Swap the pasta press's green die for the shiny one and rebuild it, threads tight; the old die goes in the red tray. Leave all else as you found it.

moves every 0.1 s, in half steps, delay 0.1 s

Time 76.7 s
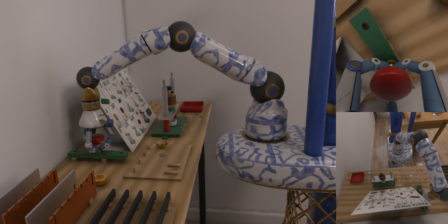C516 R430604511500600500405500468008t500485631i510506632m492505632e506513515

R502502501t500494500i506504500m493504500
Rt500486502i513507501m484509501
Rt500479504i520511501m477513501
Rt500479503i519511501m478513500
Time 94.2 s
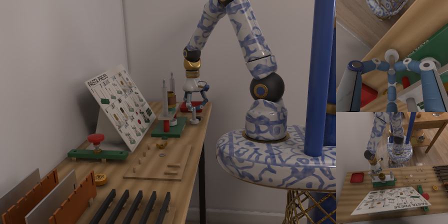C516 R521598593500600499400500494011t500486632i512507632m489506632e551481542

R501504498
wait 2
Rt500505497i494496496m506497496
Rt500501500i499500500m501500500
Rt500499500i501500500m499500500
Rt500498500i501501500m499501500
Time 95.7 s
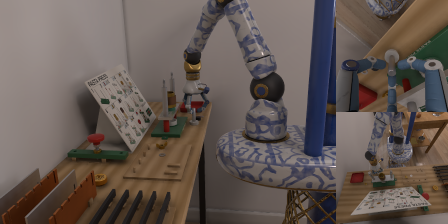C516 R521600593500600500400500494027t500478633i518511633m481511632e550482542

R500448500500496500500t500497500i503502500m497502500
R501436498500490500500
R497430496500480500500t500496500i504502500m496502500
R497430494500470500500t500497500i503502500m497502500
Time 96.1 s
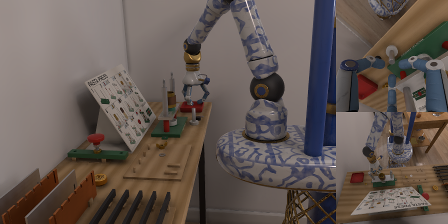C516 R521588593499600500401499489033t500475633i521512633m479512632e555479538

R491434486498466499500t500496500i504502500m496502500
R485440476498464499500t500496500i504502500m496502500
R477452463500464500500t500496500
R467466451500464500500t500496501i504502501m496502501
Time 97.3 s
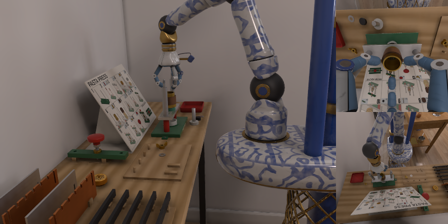C516 R496568585500600500433500426054t500465636i530518636m470517636e554478534

hold
hold
hold
R497516496
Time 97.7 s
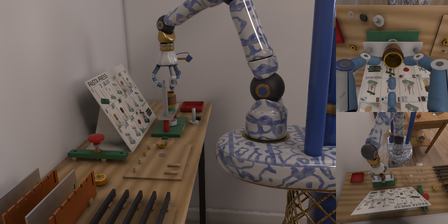C516 R495568586500600500434500425054t500465636i530518636m470517636e552479535

R497532494
R497536494
R499530497
R500524500
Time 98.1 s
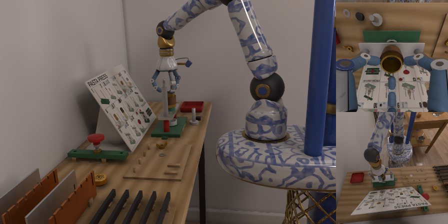C516 R495573585500600500434500425054t500465636i530518636m470517636e551480535

R500520500
R500512500
hold
hold
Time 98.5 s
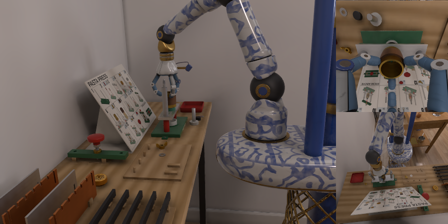C516 R495577585500600500434500425053t500466636i530518636m470517636e550480536

Rt500503498i498498497m502499497
Rt500510497i493496496m507496496
Rt500506498i497498499m503498499
Rt500503498i496498500m504497500
Rt500507495i489493496m511493496
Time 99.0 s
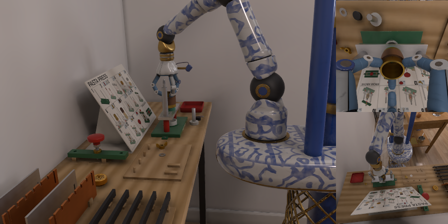C516 R495577585500600500434500425045t500470634i527516634m473516634e550480536

Rt500513492i481489489m519489489
Ri481489489m519490489
Rt500512494
Ri482490490m518491490
hold
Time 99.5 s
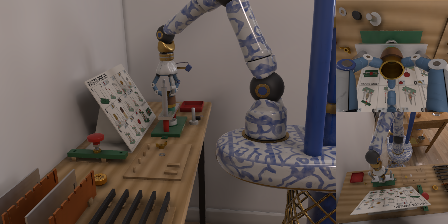C516 R495577585500600500434500425042t500471632i526514634m475514633e550480536

hold
R500488500
R502476501
R516470504
R534472509502500501500
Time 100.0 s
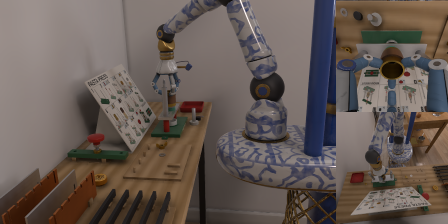C516 R495575585500600500434500425042t500471632i526514634m475514633e550480536

R559484517
R580496524
R593506533
R593512542
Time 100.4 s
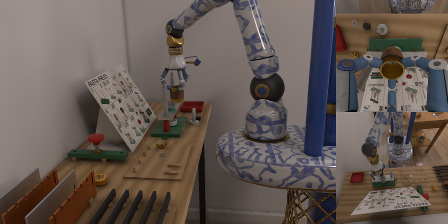C516 R506572588499600500434500425042t500471632i526514634m475514633e557477534

R582516550
R565522557
R536534564
R509548573t500512495
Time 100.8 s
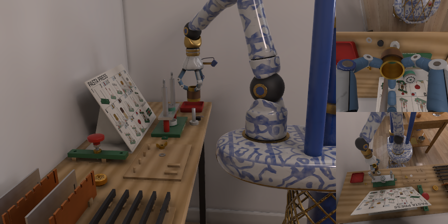C516 R523576598499600500434499425042t500471632i526514634m475514633e561477536

R485558576
R471562573
R464562565
R467562555
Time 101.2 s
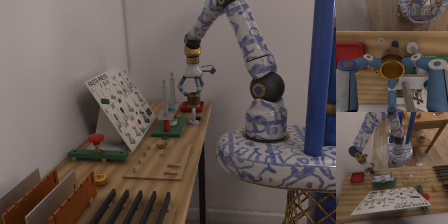C516 R522588613500600499434499425042t500471633i526514634m475514633e551484550

R476552537
R484542521
R492528507
R497520501
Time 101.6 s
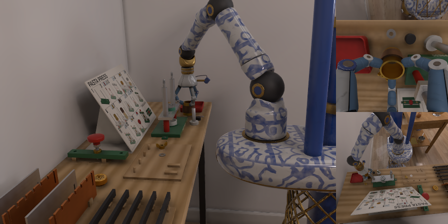C516 R517599622500600499434499425042t500471633i526514634m475514633e544492560

R499510497
hold
hold
R500502500t500506498i490495496m509495496
Rt500500501i499500500m501500500
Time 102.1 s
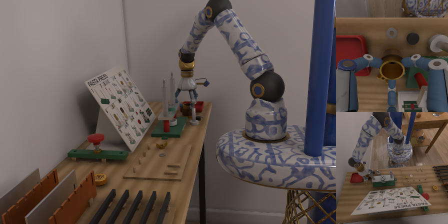C516 R517602622499600500434500425042t500471633i526514634m475514633e543493561

Rt500499500i501500500m499500500
Rt500498500i501501500m499501500
Rt500498499i501501500m499501500
Rt500497500i502501500m498501499
Rt500495504i505503504m495503503
Rt500497503i505504505m495503504
Rt500498502i505504505m496503504
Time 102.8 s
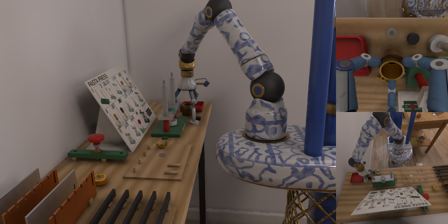C516 R517602622499600500434500425050t500466635i528515634m470517635e543493561

Ri505504505m500501501
R499494497t500501499i506505504m501500499
R500474496i507505504m502499499
R508454484t500500501i503502501
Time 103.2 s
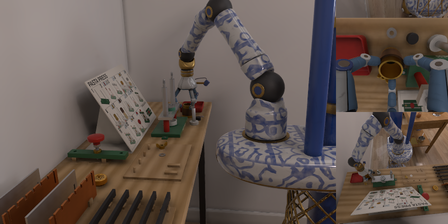C516 R517601622500600500434500425055t500466635i532519638m469518637e543493561

R519442463i498499498
R530440443t500499500i497498497m501499499
R535442428
R535446421i498499499
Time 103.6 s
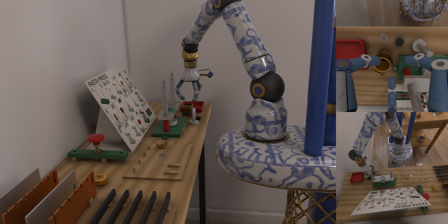C516 R521589613499600501434500425054t500465636i531518636m470517636e549486552

R526450421
R505462430t500501500
R476476442
R445490453
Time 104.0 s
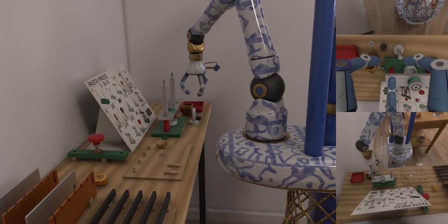C516 R524580598499600501434500425053t500465635i530518636m470517635e560478537

R420500458
R407504462
R404506468
R415506473
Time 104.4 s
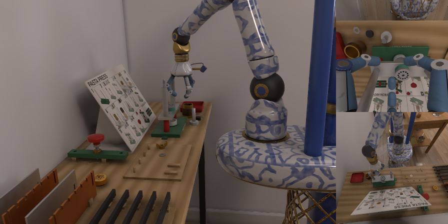C516 R508580589500600501434500425052t500466635i530518636m470517635e556478536

R432506478
R456504486
hold
hold
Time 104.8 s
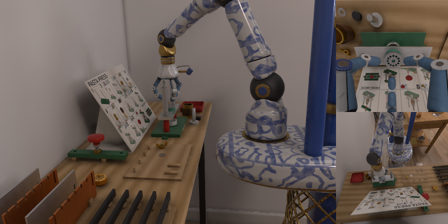C516 R495581586500600500434500425052t500466635i530518636m470517635e549481537

hold
R500500500
hold
hold
R500500500
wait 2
R499516497
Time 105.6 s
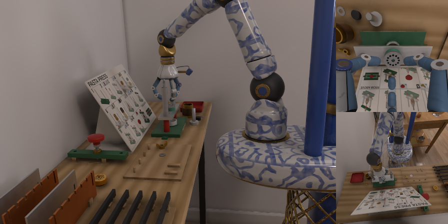C516 R495581586500600500434500425052t500466635i530518636m470517635e549481537

R498530495
R499532497
R501526498
R500522500
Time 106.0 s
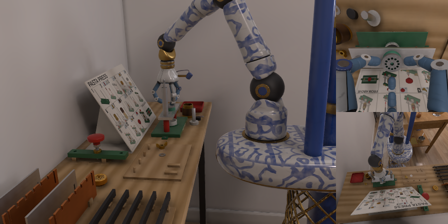C516 R495586585500600500434500425052t500466635i530518636m470517635e547482538

R500518500
R500510500
hold
R500500500
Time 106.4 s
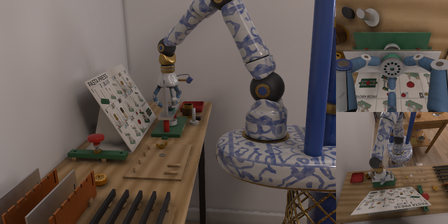C516 R495589585500600500434500425052t500466635i530518636m470517635e545483539

Rt500502498i498498497m502499497
Rt500508497i493495497m507496497
Rt500503500i499499500m501500500
Rt500502499i497498499m504498499
Rt500504497i492496496m508495496
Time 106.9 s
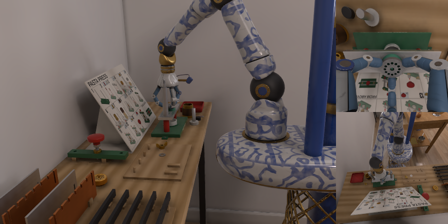C516 R495590585500600500434500425044t500471634i526515634m474515633e545483539

Rt500509495i486492492m513492492
Ri488493493
Rt500510495i487493492m513493492
Rm512494494
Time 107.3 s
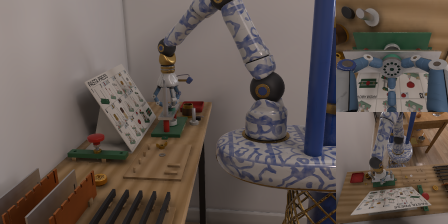C516 R495590585500600500434500425040t500471632i524514632m476513632e545483539

Ri488493493
Rt500509496
R500498500
R500488500
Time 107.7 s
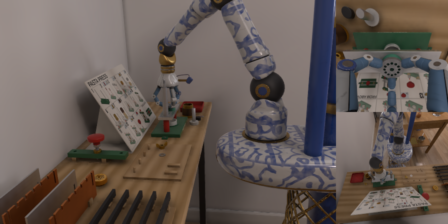C516 R495590585500600500434500425040t500472632i524514632m476513631e545483539

R500472500
R500452500
R500434500
R496416503
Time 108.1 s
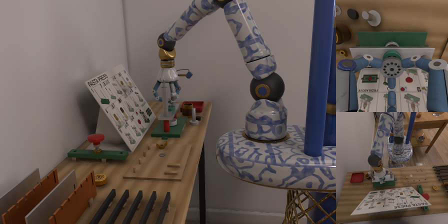C516 R495582585500600500434500425040t500472632i524514632m476513631e548481538

R490404506
R476408519
R464424531498500499500
R453452547
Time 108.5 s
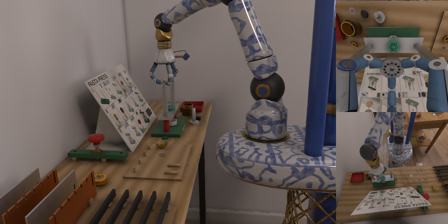C516 R492563588499600501434500425040t500472632i524514632m476513631e551480536

R451480560e442534537
R461510574
R477532583
R495550588
